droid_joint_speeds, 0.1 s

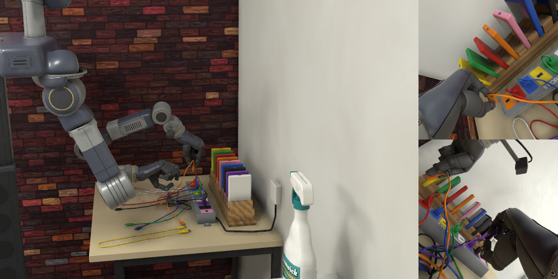R joints 16 24 -104 82 -62 -101 89, 448 -32 100, 70 -38 -60, 65 0 76, 4, tips 17 33 106, 18 61 108, 6 43 74, -10 40 66, -22 39 60. L joints 16 28 -36 88 4 -74 5, 567 135 104, 5 16 -99, -97 25 0, 0, tips 14 -37 125, 16 -55 126, 6 -45 62, -10 -42 56, -22 -41 51. Torso joints 644. Base. Camera -71 -1752 739, 34 91 -26, 94 -35 -1

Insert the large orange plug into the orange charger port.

[0.00, 0.00, 0.00, 0.00, 0.00, 0.00, 0.00, 0.96, 0.000, 0.000, 0.000, 0.000, 0.000, 0.000, 0.000, 0.000, 0.000, 0.000, 0.000, 0.000, 0.000, 0.000, 0.000, -0.15, -0.01, 0.10, -0.18, -0.07, 0.07, 0.51, 1.00, 0.000, 0.000, 0.000, 0.000, 0.000, 0.000, 0.000, 0.000, 0.000, 0.000, 0.000, 0.000, 0.000, 0.000, 0.000, 0.000, 0.000, 0.000, 0.00]
